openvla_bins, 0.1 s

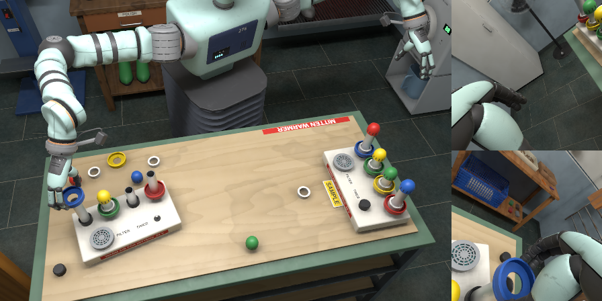R -368 106 900, 0 62 78, -31 75 -59, 49, tips 12 8 104, 20 69 105, 5 70 105. L 551 -250 1131, 0 62 79, -53 -67 52, 81, tips 13 10 103, 18 -89 104, 3 -90 105. Base. Camera 1806, 0 -62 -79

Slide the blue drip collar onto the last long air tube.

128 130 131 128 129 127 109 128 128 128 128 128 128 128 128 128 128 128 128 128 128 128 255 128 128 128 128 128 128 128 128 128 128 128 128
